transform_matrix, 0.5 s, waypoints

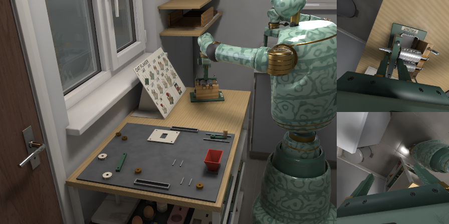R 324 -464 209, 1 0 -100, -86 50 0, 110. L 569 -44 114, 1 0 -100, -54 84 0, 26. Base. Camera -279 1610 772, 51 -75 -43, -84 -54 -5
right matrix: -0.505 -0.863 0.006 0.324 -0.863 0.505 0.004 -0.464 -0.007 -0.003 -1.000 0.209; gripper: 0.110
left matrix: -0.845 -0.536 0.006 0.569 -0.536 0.845 -0.001 -0.044 -0.004 -0.004 -1.000 0.114; gripper: 0.026
base: 0.000 0.000 0.000

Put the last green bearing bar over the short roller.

right matrix: -0.505 -0.863 0.006 0.323 -0.863 0.505 0.004 -0.463 -0.006 -0.003 -1.000 0.209
left matrix: -0.898 -0.441 0.006 0.558 -0.441 0.898 -0.001 -0.015 -0.004 -0.004 -1.000 0.147
